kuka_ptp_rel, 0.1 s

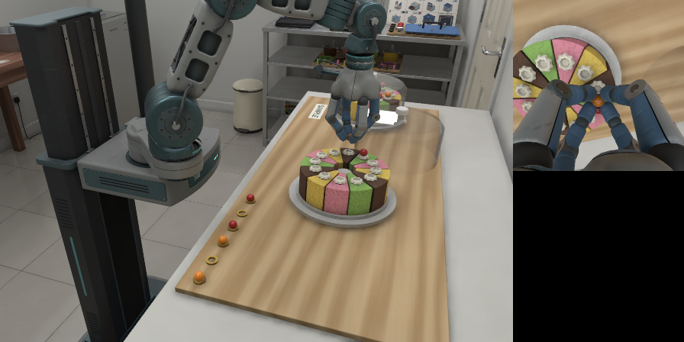R joints 43 -76 20 90 0 70 5, 520 112 148, 0 0 -100, 88 48 0, 15, tips 0 -17 157, 16 0 157, 0 17 158, -17 0 158. Torso joints 586. Base. Camera 622 -848 574, -29 82 -49, 94 33 0

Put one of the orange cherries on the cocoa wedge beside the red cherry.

PTP_REL {A1 0.10, A2 -0.11, A3 0.27, A4 0.32, A5 -0.02, A6 -0.59, A7 0.02}
GRIP(0.2)
